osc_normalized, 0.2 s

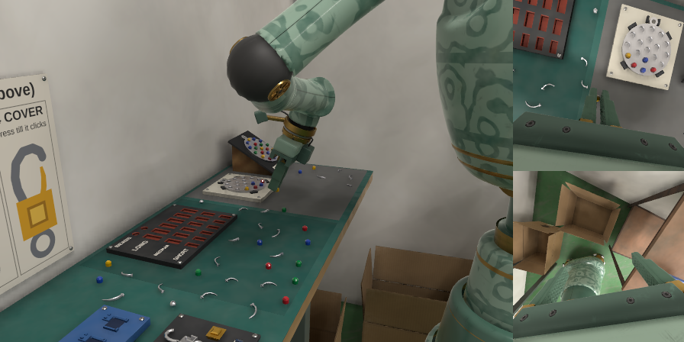R 479 -267 153, 0 0 -100, 0 -100 0, 110. L 304 396 58, 22 31 -93, 81 -58 0, 8. Base. Camera -585 639 392, 93 -21 -31, -22 -97 -1

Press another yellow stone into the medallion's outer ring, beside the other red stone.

[0.000, 0.000, 0.000, 0.000, 0.000, 0.000, -1.00, 0.264, 0.006, 0.001, 0.000, 0.000, 0.000, 1.00, 0.000, 0.000, 0.000]
